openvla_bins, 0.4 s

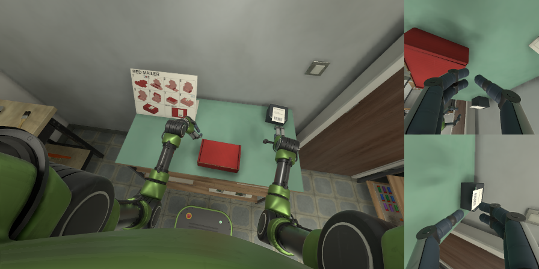R 430 -12 932, 24 -54 81, -3 -83 -55, 27, tips 0 -23 146, 12 21 146, -12 21 147. L -21 -9 928, 47 35 81, -14 -88 46, 10, tips 0 14 146, 12 -13 146, -12 -13 146. Base. Camera 935, 0 -49 -87

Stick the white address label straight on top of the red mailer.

148 102 144 128 118 151 55 128 128 128 128 128 128 128 128 128 128 128 128 128 128 128 21 128 128 128 128 128 128 128 128 128 128 128 128
